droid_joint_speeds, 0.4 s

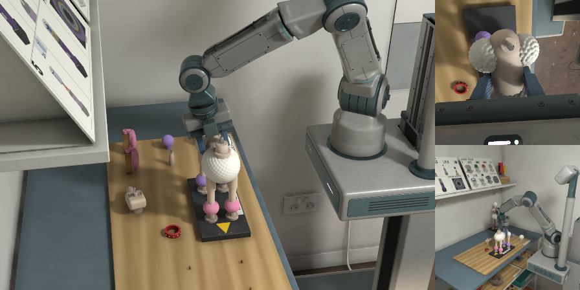R joints 124 -33 125 107 29 69 -103, 470 119 166, -22 -1 -98, -98 -3 22, 45. Torso joints 531. Camera 680 1471 1037, -13 -84 -53, -99 15 0

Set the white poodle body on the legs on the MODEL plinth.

[-0.01, 0.01, -0.01, 0.00, 0.00, 0.00, 0.01, 0.29, 0.000]
